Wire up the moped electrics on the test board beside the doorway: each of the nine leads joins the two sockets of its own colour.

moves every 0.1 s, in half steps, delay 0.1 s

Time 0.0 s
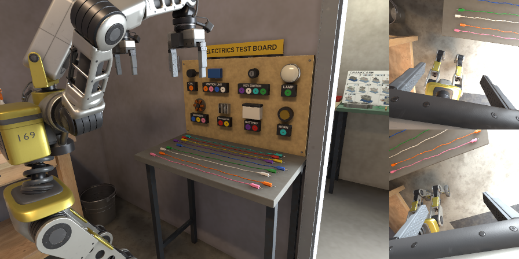C516 R496512436500600500573500431110e455478380 L429512506500600500573500431110e360471523

hold
R500496500 L500496500
R500484500e500484500 L500484500e500484500
R500466500e500466500 L500466500e500466500
R500454500e499456502 L500454500e500456500
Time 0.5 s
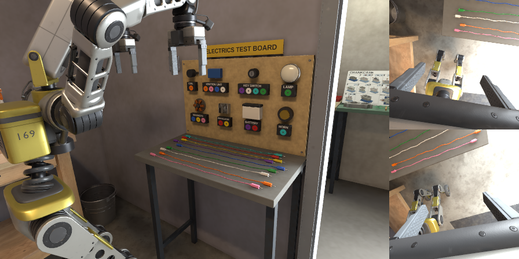C516 R496510436500600500573500431110e455477380 L429510506500600500573500431110e361470523

R500448500e498456503 L500450500e501458498
R500454500e499458502 L500454500e501460498
R500460500e500460500 L500458500e500460500
R500460500e501460498 L500460500e500460500
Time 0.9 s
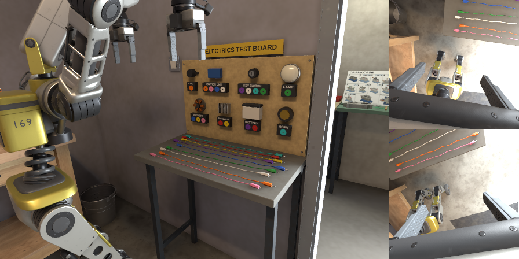C516 R496498436500600500572500431110e455465381 L429498506500600500573500431110e361459523

R500462500e501460498 L500462500e500460500
R500462500e501460498 L500462500e500460500
R500466500e501460498 L500466500e499460502
R500476500e502466497 L500476500e498464503
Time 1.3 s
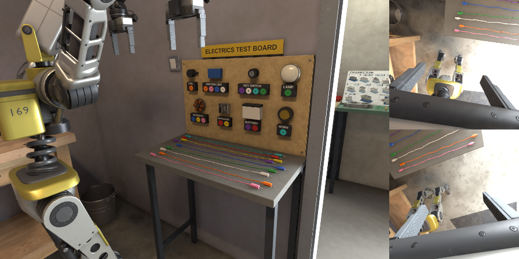C516 R496490436500600500573500431110e455457381 L429490506500600500573500431110e361450523

hold
hold
hold
hold
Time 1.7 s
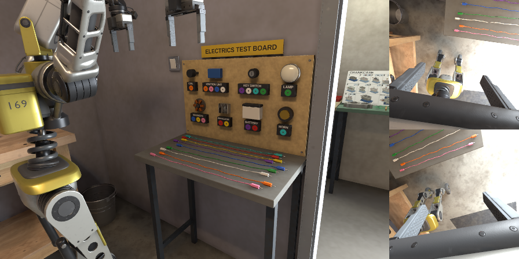C516 R496489436500600500572500431110e455455380 L429489506500600500573500431110e360447523

hold
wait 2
R502500501503498499500
R503500502505496496500
R503500502507494495500e492502489
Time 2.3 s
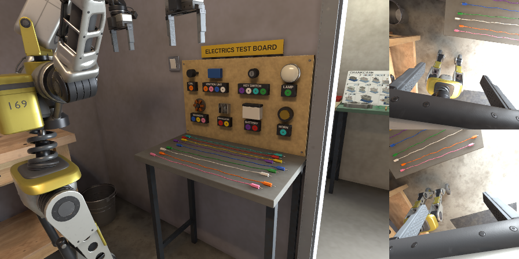C516 R496489436500600501573501432110e455455380 L429489506500600500573500431110e360447523

R505498503509492491500
R507498504512490491500e486504483
R509500505513486489500e486504481
R509498505514484487500e485506478
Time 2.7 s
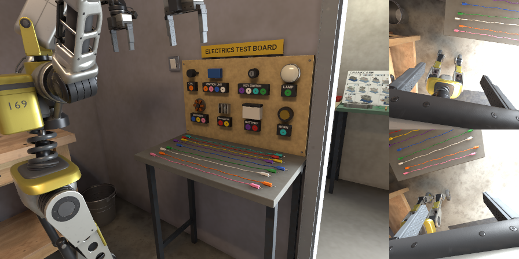C516 R497489437506599509578501437110e453456377 L429489506500600500573500431110e360447523

R510496508518484485500e485510473
R510496508519482483500e484514471
R510494510521480479500e483516470
R510492510522478478500e482518467
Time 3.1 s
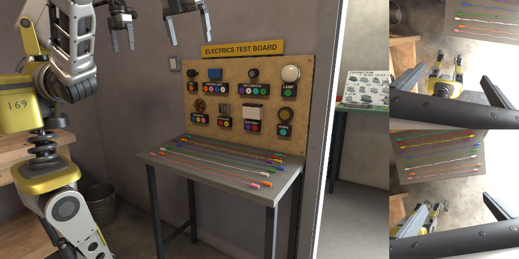C516 R499488438516596523585498448110e450458372 L429489506500600500573500431110e360447523

R509488512523476476500e481520464
R510486515523474471500e481524464
R509482517525474468500e479528463
R508478518525472464500e479530463
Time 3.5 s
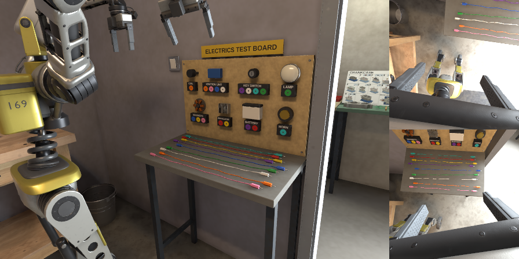C516 R501486441528586543592488464110e446462364 L429489506500600500573500431110e360447523

R511472518524472456500e480536461
R519466515519472442500e485540462
R534458510510474425500e489540466
R543454506500476418500e496536475
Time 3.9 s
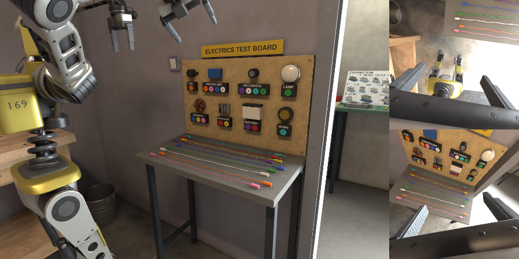C516 R505479445546563563588457479110e442470356 L429489505500600500573500431110e360447523

R542450503491482417500e501530482
R532444504487486417500
R519440506484486418500
R509438509481486416500
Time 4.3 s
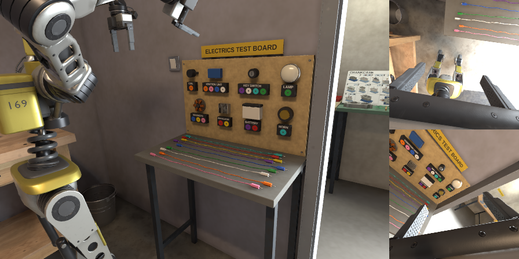C516 R513466446568527568540408497110e442478351 L429489506500600500573500431110e360447523

R497436514482484414500
R488438518483484415500e515534490
R482444520488484420500e523540492
R478456522492484424500
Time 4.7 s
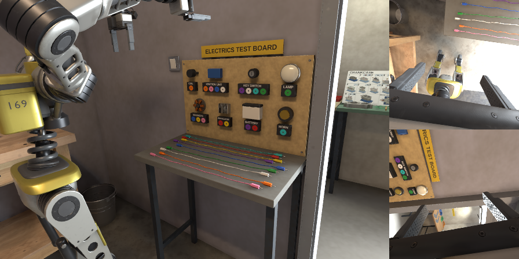C516 R511454449567497574485402510110e443482350 L429489506500600500573500431110e360447523

R476468526493484430500
R474480531495482435500
R470490538494478437500
R459502546494476437500
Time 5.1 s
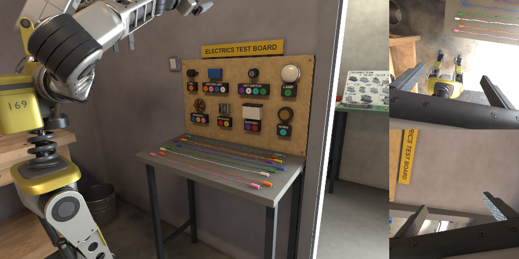C516 R506448456547470583436423509110e451492349 L429489506500600500573500431110e360448523

R446512552492476436500
R435524560490474435500e555540528
R426536562489474434500e557542534
R418550564487472433500e555536540
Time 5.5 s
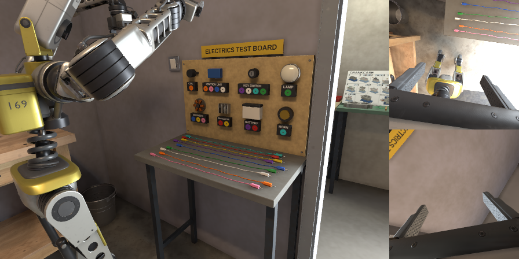C516 R491453469509461592405468496110e466503356 L429489506500600500573500431110e360447523

R413562561485470432500e548526541
R411574558483470431500
R411586556483470431500
R414594551483470431500e544516552
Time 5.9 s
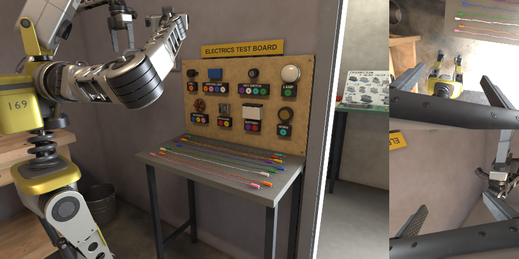C516 R472468482471478593405517474110e476509366 L429489506500600500573500431110e360447523

R422602546482470430500e540508552 Le499498502
R430608539480470429500e536502554
R439612532479470427500e533498555 Le500502500
R453616527480472429500e529496555
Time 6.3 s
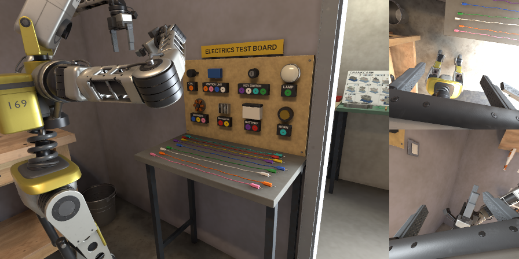C516 R458488490449508586429552453110e483510374 L429489506500600500573500431110e360447523

R466614520479474431500e525492553
R480610516479474431500e524486552
R493602512480476434500
R509594509482478435500
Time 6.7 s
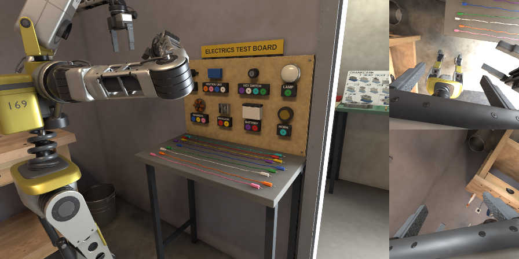C516 R451515495449552568479570431110e490507389 L429489506500600500573500431110e360447523

R519586506482480435500e514484549
R527576506482482437500e510476547
R534562505483484440500e508476548
R541550505484486443500e506478542
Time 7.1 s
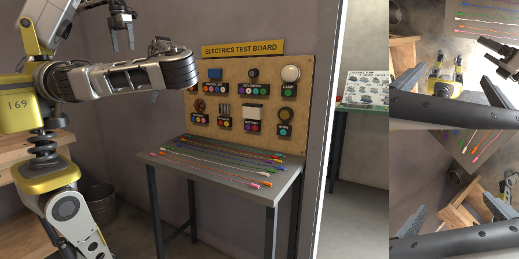C516 R456531496469577555517562423110e492504397 L429489506500600500573500431110e360447523

R545540505486488444500e503478543
R547530506486490447500e503478536
R544522507489490450500e500480537
R544514507489492455500e500482532
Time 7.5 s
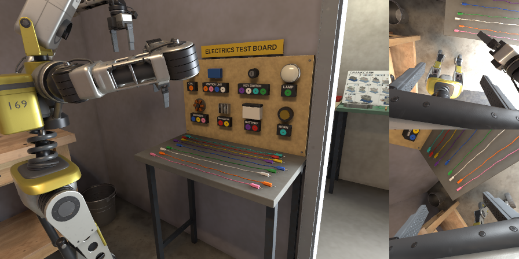C516 R465539497499590544545540420110e493500406 L429489506500600500573500431110e360447523

R543506506491494458500e498480529
R538500505492496461500
R534496505493496467500
R531492506494496469500
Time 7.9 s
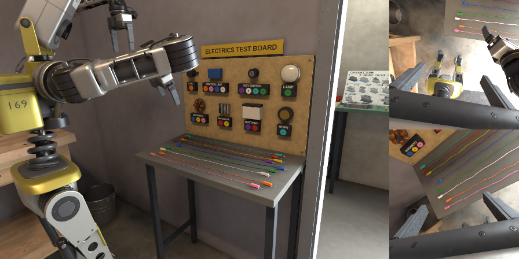C516 R474540498525589538558518421110e493496412 L429489506500600500573500431110e360447523

R527492506495498472500
R520492505497498477500
R516492504498498483500
R512494502498498487500
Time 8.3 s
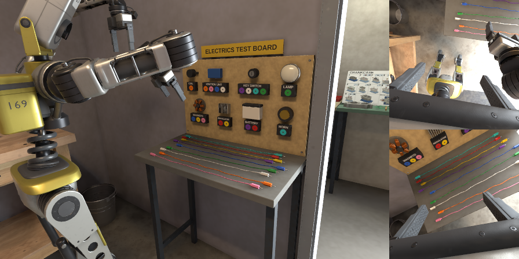C516 R480538500541583536562503422110e492493416 L429489506500600500573500431110e360447523

R508496502498500492500
R504498500500500496500
hold
R500500500500500500500
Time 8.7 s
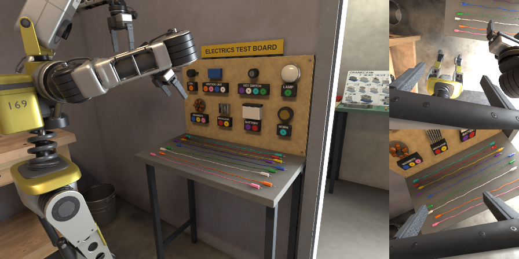C516 R481537500545582536563500422110e492492417 L429489506500600500573500431110e360447523

R500500500
hold
B500500499
B500500494
B500500485
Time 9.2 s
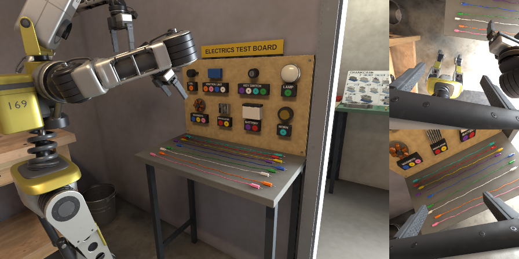C516 R481537500545582536562500422110e492493417 L429489506500600500573500431110e361447523

B500500475
R501500498 B500500466
L501500498 B500500458
B500500450
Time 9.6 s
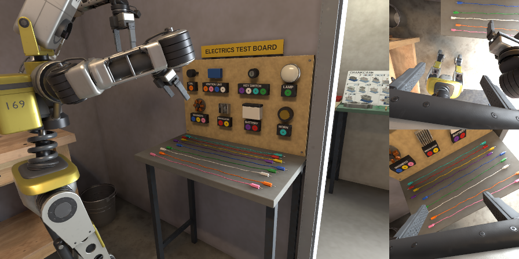C516 R485537492547582533557500418110e490493409 L433489501500600500568500426110e366447524

R501500498 L501500498 B500500442
B500500436
B500500431
B500500426
